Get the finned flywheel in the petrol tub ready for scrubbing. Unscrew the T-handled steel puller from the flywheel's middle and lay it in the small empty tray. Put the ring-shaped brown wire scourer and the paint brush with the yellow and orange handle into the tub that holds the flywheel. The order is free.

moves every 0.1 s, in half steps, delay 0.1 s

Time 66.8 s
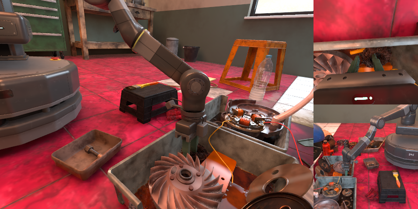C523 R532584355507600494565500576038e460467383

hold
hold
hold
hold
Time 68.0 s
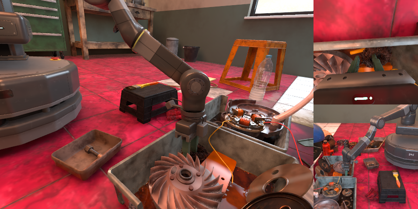C523 R532584355507600494565500576038e460467383

hold
hold
hold
hold
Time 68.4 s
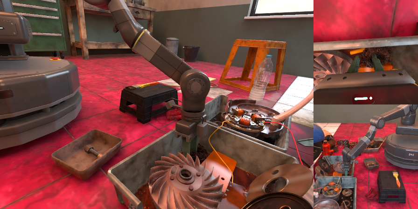C523 R532584355507600494565500576038e460467383

hold
hold
hold
hold
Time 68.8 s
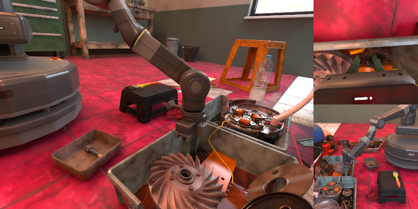C523 R532584355507600494565500576038e460467383

hold
hold
hold
hold
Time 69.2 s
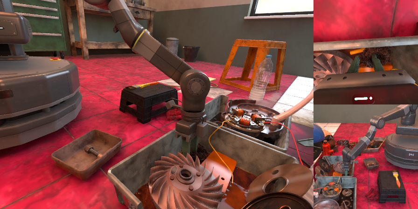C523 R532584355507600494565500576038e460467383

hold
hold
hold
hold
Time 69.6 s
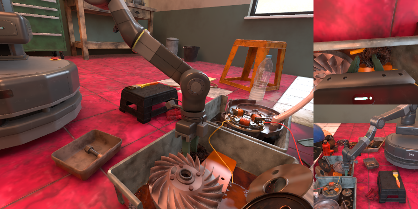C523 R532584355507600494565500576038e460467383

R500482502500500500503
R498460502
R497430503
R492410506
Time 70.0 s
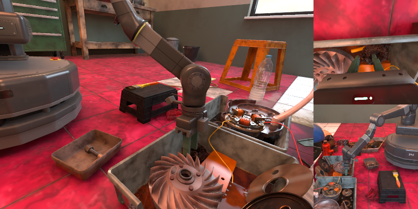C523 R531579355507600494565500576039e461462382

R492394508
R489392514498498500500
R484414544497486503500
R479444577496474507500
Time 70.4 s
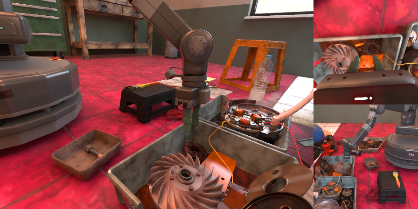C523 R529557358508599493564500577041e463436383

R474470599495466511500
R474482605493462513500
R473490609495460513500
R473490609495462511500
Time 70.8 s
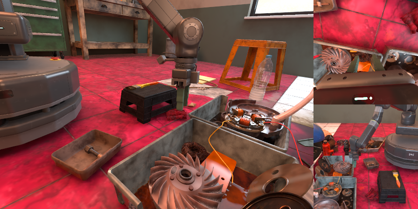C523 R524551379502599490541508591041e463424397

R473490609497462512500
R473490609497462514500
R473490609497462514500
R475490609499460512500
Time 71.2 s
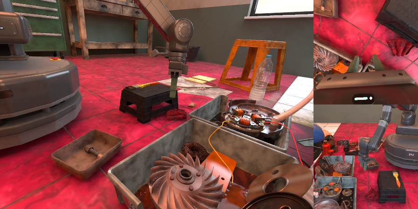C523 R518549403496599487513514598041e461421413

R475490609499460512500
R473488609499462514500
R473490609501462515500
R474490607501462515500
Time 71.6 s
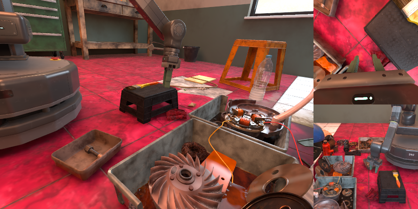C523 R512547426490598484482515597041e457421429

R474490607501462515500
R473490609503462515500
R473490609502464517500
R476490607503464515500
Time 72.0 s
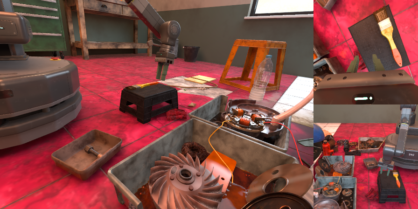C523 R506546450484597481454510588041e451424443

R477492603503464515500
R477492593503468515500
R482492570504476511500
R490494545503484507500
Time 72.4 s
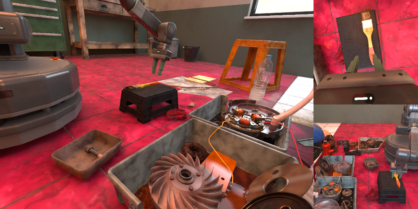C523 R501544471479595477432503574041e445432455

R495498521
R497500505502498500500
R498498500
R500498500
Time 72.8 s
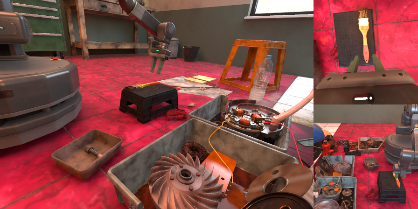C523 R500544475478595477429500570041e443435458

hold
hold
hold
hold
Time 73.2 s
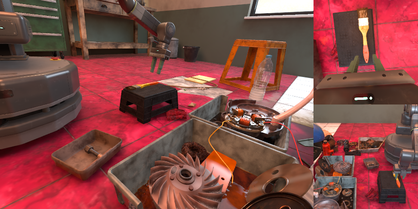C523 R500544475478595478429500570041e443435458

hold
hold
hold
hold
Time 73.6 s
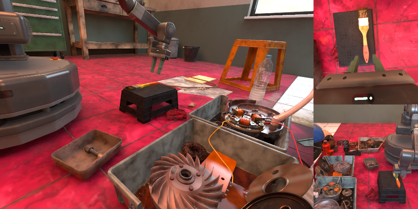C523 R500544475478595478429500570041e443435458

hold
hold
hold
hold
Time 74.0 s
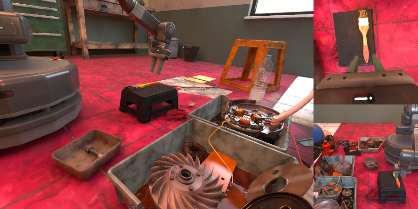C523 R500544475478595478429500570041e443435458

hold
hold
hold
hold
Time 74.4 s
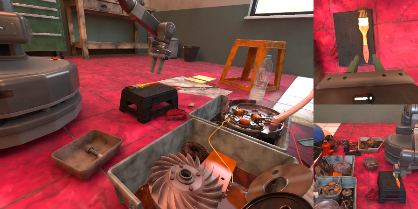C523 R500544475478595478429500570041e443435458

hold
hold
hold
hold
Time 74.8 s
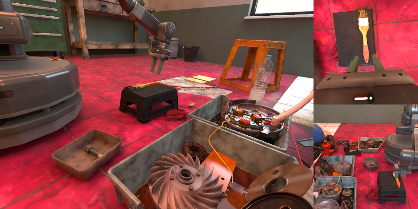C523 R500544475478595478429500570041e443435458

hold
hold
hold
hold
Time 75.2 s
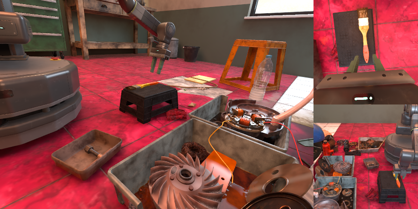C523 R500544475478595478429500570041e443435458

hold
hold
hold
hold
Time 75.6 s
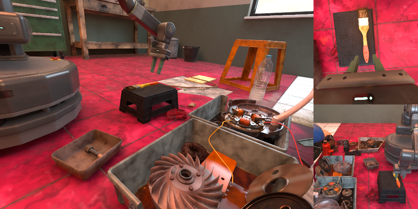C523 R500544475478595478429500570041e443435458

hold
hold
hold
hold
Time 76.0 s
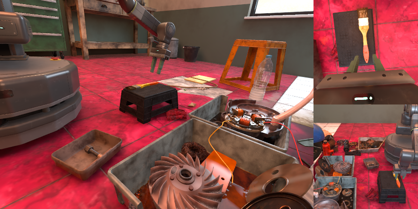C523 R500544475478595478429500570041e443435458

hold
hold
hold
hold
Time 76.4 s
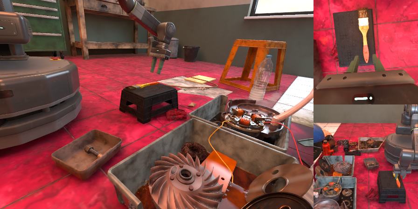C523 R500544475478595478429500570041e443435458

hold
hold
hold
hold
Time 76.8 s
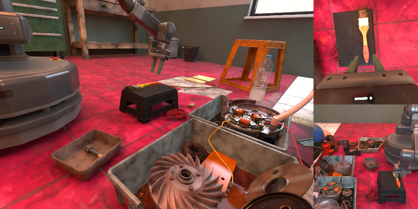C523 R500544475478595478429500570041e443435458

R497514497
R494530492
R489548487
R487556487
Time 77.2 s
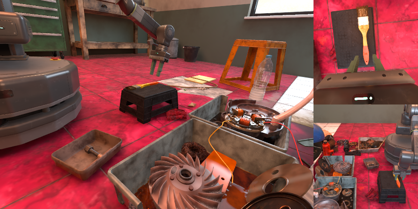C523 R499548474478595478429500570041e443437458

R488550489
R492534492
R495516495
hold
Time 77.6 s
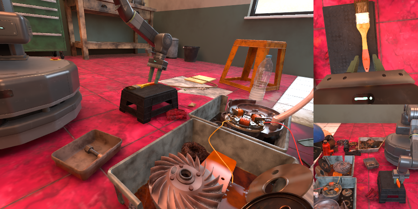C523 R497558472478595478429500570041e444443458

hold
hold
hold
hold
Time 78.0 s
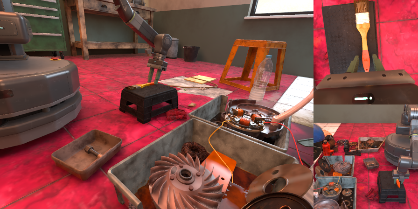C523 R497558472478595478429500570041e444443458

hold
hold
hold
hold
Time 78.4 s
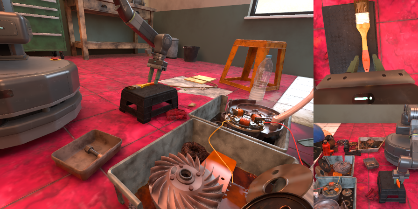C523 R497558472478595478429500570041e444443458

hold
hold
hold
hold
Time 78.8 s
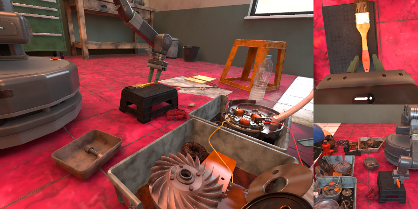C523 R497558472478595478429500570041e444443458

hold
hold
hold
hold
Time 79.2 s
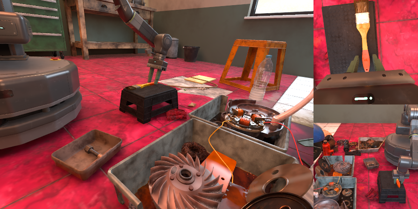C523 R497558472478595478429500570041e444443458

hold
hold
hold
hold
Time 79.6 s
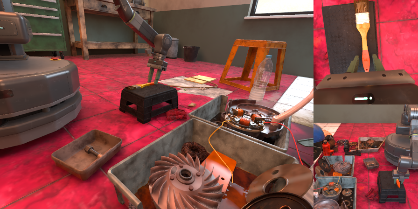C523 R497558472478595478429500570041e444443458

hold
hold
hold
hold
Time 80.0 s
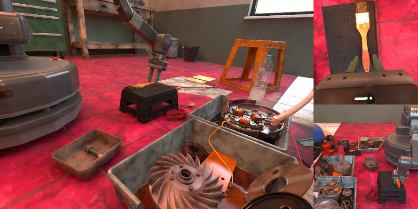C523 R497558472478595478429500570041e444443458

hold
hold
hold
hold
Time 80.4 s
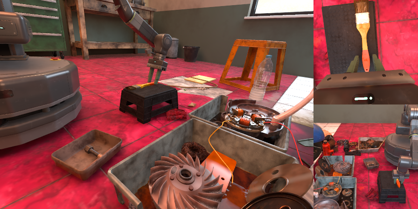C523 R497558472478595478429500570041e444443458

hold
hold
hold
hold
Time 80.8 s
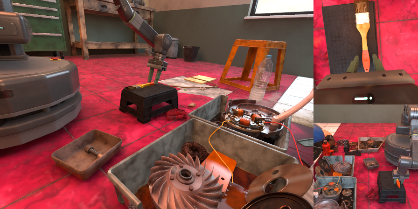C523 R497558472478595478429500570041e444443458

hold
hold
hold
hold
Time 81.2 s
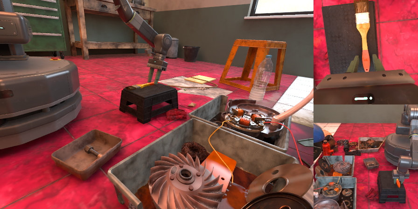C523 R497558472478595478429500570041e444443458

hold
R500498500500500500460
hold
hold
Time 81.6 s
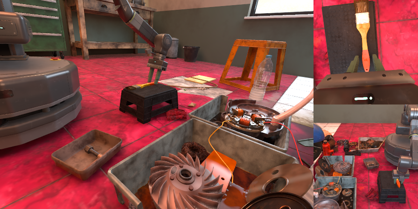C523 R497558472478595477429500570041e444443458

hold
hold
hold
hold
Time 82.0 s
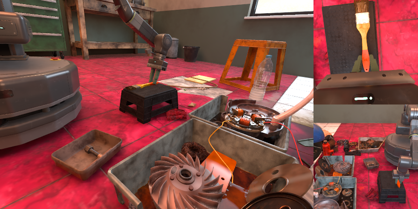C523 R497558472478595477429500570022e444443458

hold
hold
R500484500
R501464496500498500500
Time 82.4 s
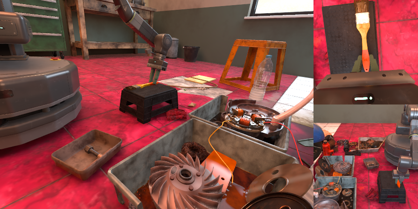C523 R497558472478595477429500570022e444443458

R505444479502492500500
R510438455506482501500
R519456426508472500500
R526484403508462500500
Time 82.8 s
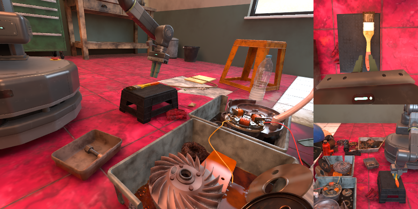C523 R499546466480596478422498563006e445431455

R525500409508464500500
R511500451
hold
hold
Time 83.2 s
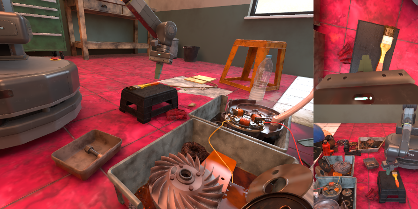C523 R503546451484597480412496547000e449423447

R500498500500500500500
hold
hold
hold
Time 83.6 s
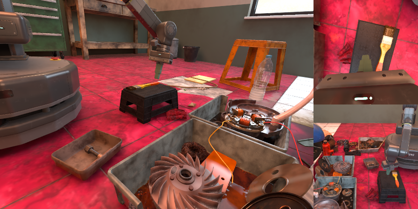C523 R503546451484597479412496547000e449423447

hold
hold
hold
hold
